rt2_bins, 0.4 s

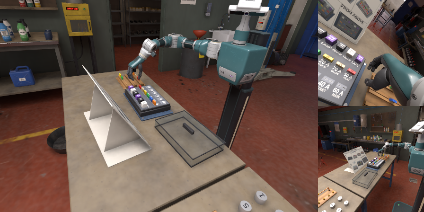R 574 -307 98, 0 1 -100, 100 0 0, 28, tips 15 25 125, 24 68 125, 6 69 125, -10 40 62, -22 39 56. Base. Camera 939 694 545, -41 -74 -53, -89 46 5

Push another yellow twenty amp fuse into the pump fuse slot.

0 139 51 126 128 129 128 178 128 128 128 128 128 128 128 128 128 128 128 130 129 128 130 128 128 128
